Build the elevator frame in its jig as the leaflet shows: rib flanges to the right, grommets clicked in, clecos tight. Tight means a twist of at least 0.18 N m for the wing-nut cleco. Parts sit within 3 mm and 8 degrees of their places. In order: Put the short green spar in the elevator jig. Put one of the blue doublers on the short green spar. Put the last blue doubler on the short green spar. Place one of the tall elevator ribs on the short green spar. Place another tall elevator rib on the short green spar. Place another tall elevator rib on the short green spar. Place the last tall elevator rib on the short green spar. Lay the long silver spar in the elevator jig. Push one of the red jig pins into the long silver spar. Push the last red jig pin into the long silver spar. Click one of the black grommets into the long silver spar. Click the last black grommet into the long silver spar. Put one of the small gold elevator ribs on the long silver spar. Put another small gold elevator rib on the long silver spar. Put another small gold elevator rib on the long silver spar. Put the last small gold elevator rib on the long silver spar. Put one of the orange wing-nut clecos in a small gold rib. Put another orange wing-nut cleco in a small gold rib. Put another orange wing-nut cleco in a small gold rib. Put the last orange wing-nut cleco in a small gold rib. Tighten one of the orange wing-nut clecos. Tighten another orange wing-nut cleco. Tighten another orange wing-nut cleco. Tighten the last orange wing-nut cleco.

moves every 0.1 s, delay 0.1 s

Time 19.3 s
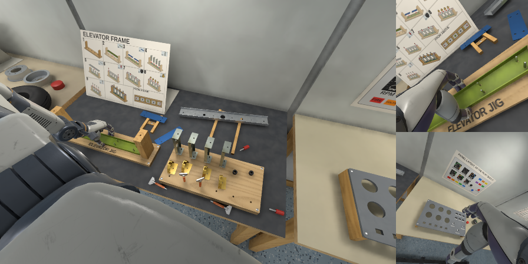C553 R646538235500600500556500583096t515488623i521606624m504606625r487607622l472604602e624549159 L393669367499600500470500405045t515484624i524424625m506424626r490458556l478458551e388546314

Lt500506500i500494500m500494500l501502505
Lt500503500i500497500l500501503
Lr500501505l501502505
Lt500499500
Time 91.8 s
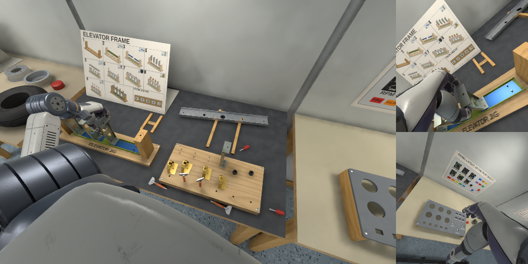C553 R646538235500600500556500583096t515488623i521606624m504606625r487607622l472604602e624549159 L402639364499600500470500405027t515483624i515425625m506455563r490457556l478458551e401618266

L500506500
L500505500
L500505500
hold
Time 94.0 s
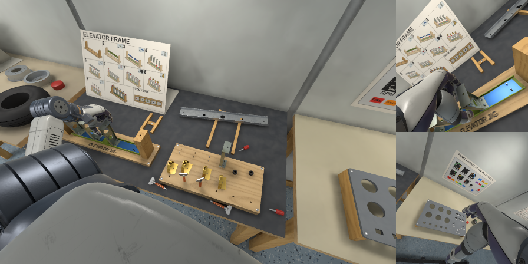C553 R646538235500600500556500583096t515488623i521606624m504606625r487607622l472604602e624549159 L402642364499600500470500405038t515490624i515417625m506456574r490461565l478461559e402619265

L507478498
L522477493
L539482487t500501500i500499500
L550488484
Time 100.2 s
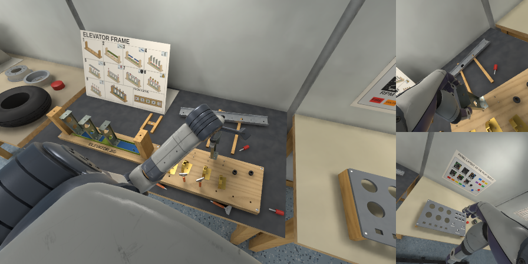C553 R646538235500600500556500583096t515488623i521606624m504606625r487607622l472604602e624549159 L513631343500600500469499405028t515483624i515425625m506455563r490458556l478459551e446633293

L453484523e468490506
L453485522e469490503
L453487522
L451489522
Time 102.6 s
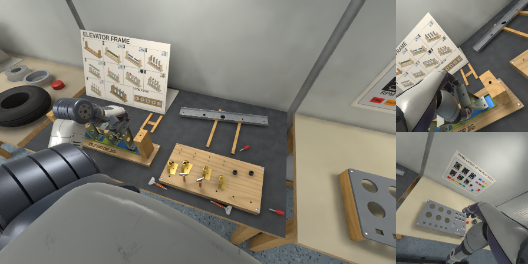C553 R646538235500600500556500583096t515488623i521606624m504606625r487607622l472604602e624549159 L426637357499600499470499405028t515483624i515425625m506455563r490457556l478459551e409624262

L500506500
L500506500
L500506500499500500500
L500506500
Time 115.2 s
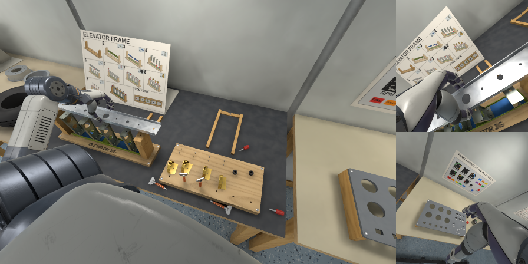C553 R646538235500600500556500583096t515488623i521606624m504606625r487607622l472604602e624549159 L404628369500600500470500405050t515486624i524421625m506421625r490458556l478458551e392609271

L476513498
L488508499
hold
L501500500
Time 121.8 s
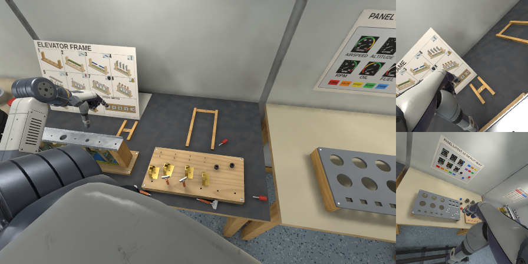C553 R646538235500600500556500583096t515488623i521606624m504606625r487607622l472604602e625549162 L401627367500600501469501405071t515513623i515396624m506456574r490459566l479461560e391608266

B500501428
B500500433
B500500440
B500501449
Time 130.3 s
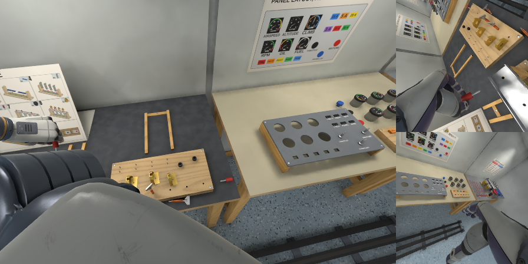C553 R646538235500600500556500583096t515488623i521606624m504606625r487607622l472604602e624549159 L381619329467587538409482462004t515467625i516442626m506455563r490457556l478458551e397606236

L456501481511486508500t501490497i502511496
L457501482511486507500t501489497i502512496
L457500482511485507500t501488497
L457500482510485508500i502512496
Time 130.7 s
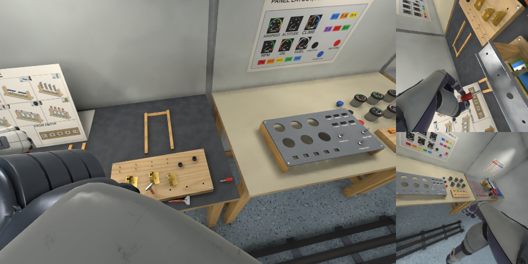C553 R646538235500600500556500583096t515488623i521606624m504606625r487607622l472604602e624549159 L361619321450575543421481441004t515468625i516442626m506455563r490457556l478458551e405610228

L457500483510486508500
L457500483511486508500
L456501482511485508500
L456501482511485508500
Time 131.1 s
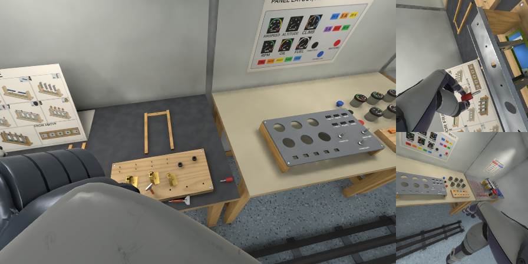C553 R646538235500600500556500583096t515488623i521606624m504606625r487607622l472604602e624549159 L342618313434563541438484423004t515468625i516442626m506455563r490457556l478458551e411614227

L455501483511485508500e508512511
L455502483510486508500e506512514
L454504483510486509500
L452505482509485509500
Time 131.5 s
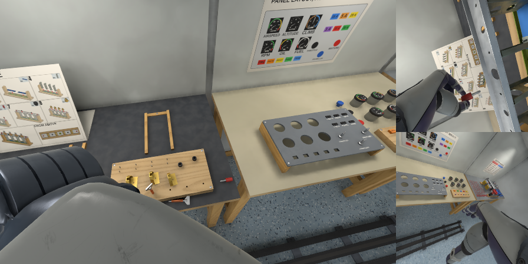C553 R646538235500600500556500583096t515488623i521606624m504606625r487607622l472604602e624549159 L322618305419548534457491410004t515468625i516442626m506455563r490457556l478458551e414618230

L451507482508485509500
L451510482508485509500
L452512483506487509500
L456514485504488509500
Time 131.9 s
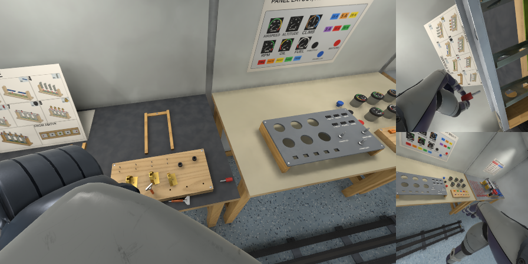C553 R646538235500600500556500583096t515488623i521606624m504606625r487607622l472604602e624549159 L300621296408534520478499402004t515468625i516442626m506455563r490457556l478458551e412621238

L465513488502490507500
L475511492501493505500
L487504496
L496501499t501490497i501511496
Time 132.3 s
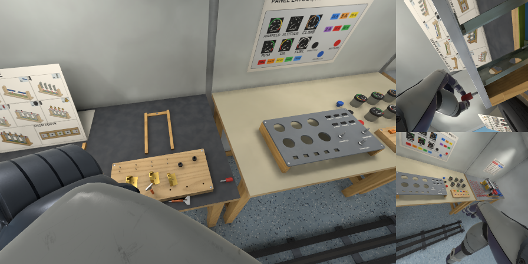C553 R646538235500600500556500583096t515488623i521606624m504606625r487607622l472604602e624549159 L285626290403524508492502400004t515468625i516442626m506455563r490457556l478458551e408620245

Lt501491497i501510496
Lt501494498i501506498m500500501
Lm500500502r500501501l501501501
L500501501m500501503r500501502l501501502
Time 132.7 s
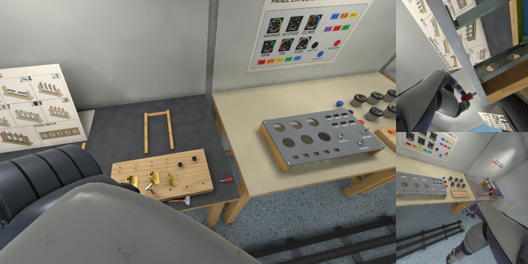C553 R646538235500600500556500583096t515488623i521606624m504606625r487607622l472604602e624549159 L284626289403523507493502400004t515468625i516442625m506455563r490457556l478458551e407620246

L499503501499500500500
L499503500
L500503500
L500503500
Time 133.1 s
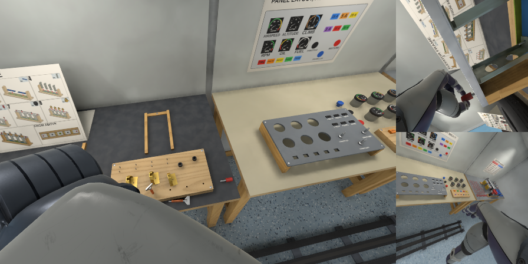C553 R646538235500600500556500583096t515488623i521606624m504606625r487607622l472604602e624549159 L284627290403523507493501400004t516468625i516442625m506456566r490458558l479459553e407620246

L500505500
L500505500
L500506500
L500506500
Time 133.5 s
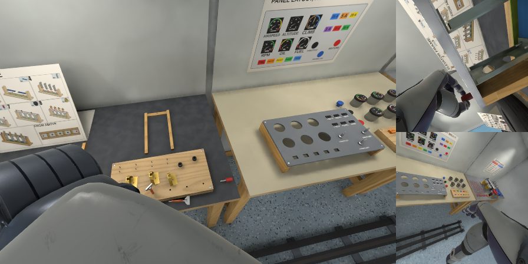C553 R646538235500600500556500583096t515488623i521606624m504606625r487607622l472604602e624549159 L284629290403523507493501400004t516468625i516442625m506456566r490458558l479459553e407620246

L500506501
L500505501
L500505500
L500506500
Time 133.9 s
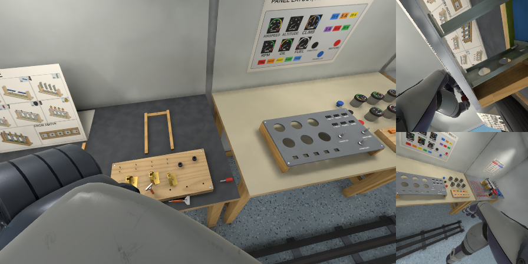C553 R646538235500600500556500583096t515488623i521606624m504606625r487607622l472604602e624549159 L284632290403523507493501400004t516468625i516442625m506456566r490458558l479459553e407620247

L501505500
hold
hold
L500501500
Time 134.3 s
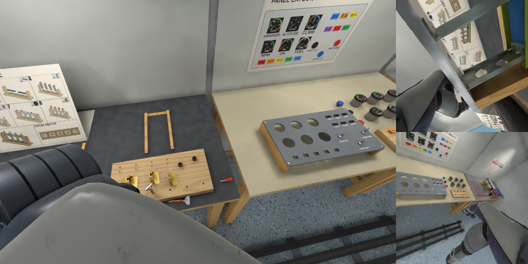C553 R646538235500600500556500583096t515488623i521606624m504606625r487607622l472604602e624549159 L284633290403523507493501400004t515468625i516442625m506456566r490458558l479459553e407621248

hold
Lt501497499i501504499r500500501
Lt500499500i500501500r500500501
Lt500502500i500498500r500500499
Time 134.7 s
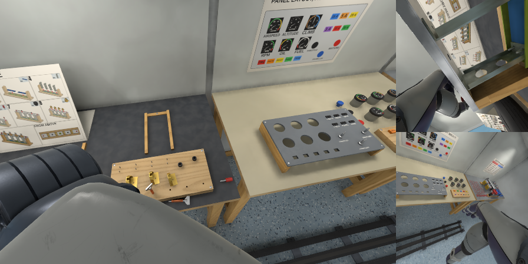C553 R646538235500600500556500583096t515488623i521606624m504606625r487607622l472604602e624549159 L284633290403523507493501400004t515468625i516442626m506456566r490458559l479459553e407621248

Lt500504500i499496500r500500499
Lt500508500i499491500m500500502r500501501l500501501
Lt500506500m500501503r500502503l500500502
Lt500502500m500502504r500502504l500500503
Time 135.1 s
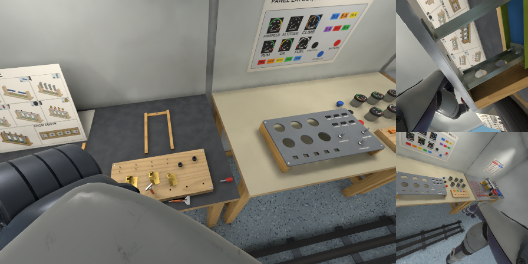C553 R646538235500600500556500583096t515488623i521606624m504606625r487607622l472604602e624549159 L284634290403523507493501400011t515473625i515437626m506456566r490458559l479459553e407621248

Lm500502504r500502503l500500503
Lm500501503r500500502
Lm500500502r500500502l500500502
Lm500499502r500500502
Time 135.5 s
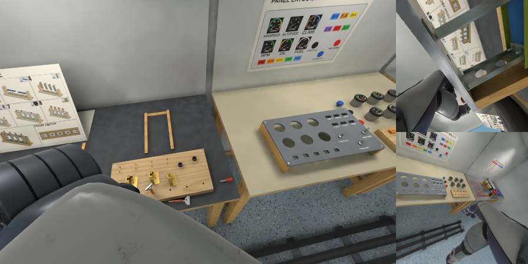C553 R646538235500600500556500583096t515488623i521606624m504606625r487607622l472604602e624549159 L284633290403523507493501400015t515475625i515431626m507458572r490460563l478460557e407621248

Lr500500502l500500501
hold
Lm500499501r500499501l501502502
Lm500499501r500499501
L502495500l500501501
L506485499500501500500e504501494
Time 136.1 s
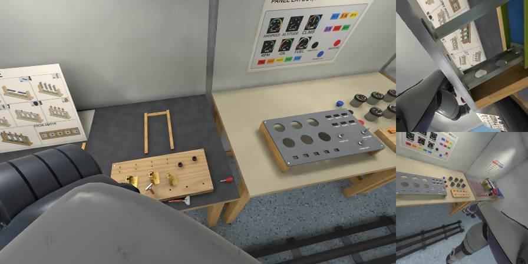C553 R646538235500600500556500583096t515488623i521606624m504606625r487607622l472604602e624549159 L284633290403523507493501400015t515475625i515431626m507457573r490460566l479461560e407621248

L517479497499504498500t500499500i500502500e508502485
L532478495499508496500l501500500
L544481496497512494500t500499500
L551486499495517492500
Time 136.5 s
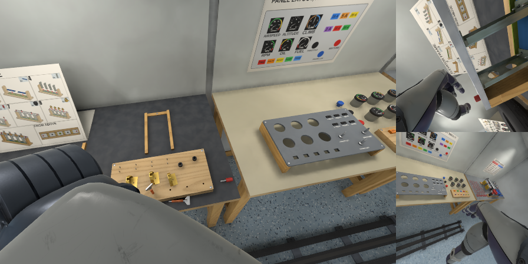C553 R646538235500600500556500583096t515488623i521606624m504606625r487607622l472604602e624549159 L294625289405527515485500401014t515474625i515433626m507457574r490460566l479461560e411621242

L553491502493520491500
L553495505492521491500
L552496506492522491500
L552496506492522490500
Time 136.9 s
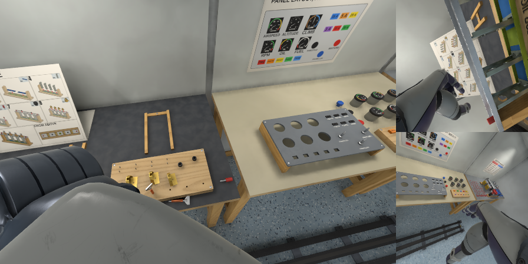C553 R646538235500600500556500583096t515488623i521606624m504606625r487607622l472604602e624549159 L317622291416541536458493410014t515474625i515433626m507457574r490460566l479461560e418619227

L552497507492522490500
L552497508491523490500
L552497508491523490500
L552497508491523491500e494489491
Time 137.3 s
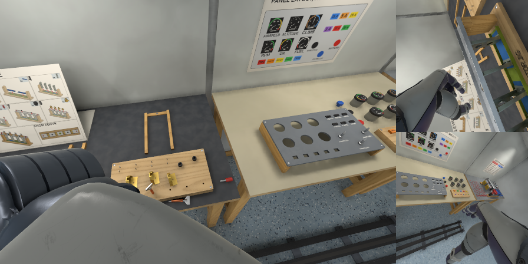C553 R646538235500600500556500583096t515488623i521606624m504606625r487607622l472604602e624549159 L339621294437557553431490429014t515474625i515433626m507457574r490460566l479461560e419614218

L553498509490523491500
L552498509489523492500
L552498510489523493500
L553498510489523495500
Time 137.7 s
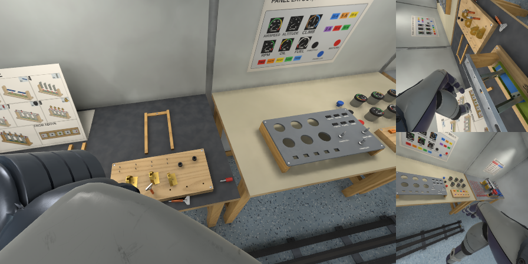C553 R646538235500600500556500583096t515488623i521606624m504606625r487607622l472604602e624549159 L363620298463571559411491456014t515474625i515433626m507457574r490460566l479461560e416609214

L553497510489522496500
L553497510489522496500
L553498511488522497500
L553498512488523499500
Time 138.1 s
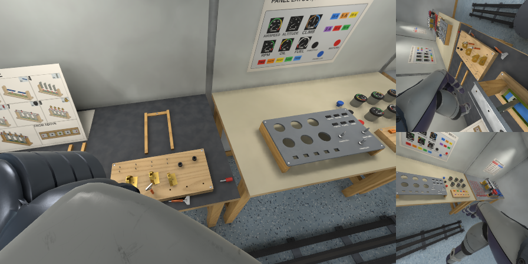C553 R646538235500600500556500583096t515488623i521606624m504606625r487607622l472604602e624549159 L386620302485582555401491487014t515474625i515433626m507457574r490460566l479461560e412605214

L553498511488522500500
L554498511488522500500
L554498512488522501500
L555497512488523503500
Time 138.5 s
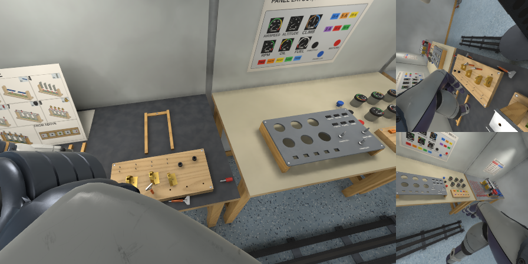C553 R646538235500600500556500583096t515488623i521606624m504606625r487607622l472604602e624549159 L409619306500591541403490521014t515474625i515433626m507457574r490460566l479461560e402601221

L554498511488522504500
L554500511488521504500
L554503511489520503500
L555504511490520503500
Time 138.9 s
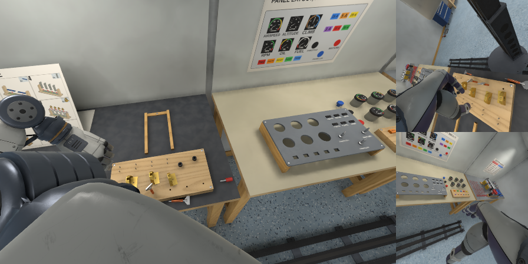C553 R646538235500600500556500583096t515488623i521606624m504606625r487607622l472604602e624549159 L433619310504597523415491552014t515474625i515433626m507457574r490460566l479461560e388597241

L555506510491518503500
L555509509491517504500
L551511508493515503500
L542511507495512502500
